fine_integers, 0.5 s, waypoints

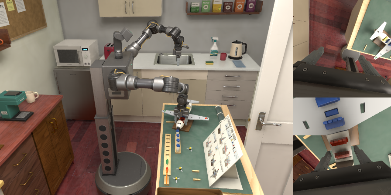R 528 -188 84, 0 0 -100, 94 -33 0, 72. L 524 355 384, 0 0 -100, 0 -100 0, 110. Base. Camera 376 -1685 1080, -6 88 -46, 100 6 -2
52753,-18776,8370,-25583,-18190,55,7187,52426,35452,38387,31413,-7,-2,11000,0,0,0

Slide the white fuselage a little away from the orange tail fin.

52748,-18843,8058,-25657,-18073,57,4087,52413,35448,38375,31412,-7,3,11000,7,0,1
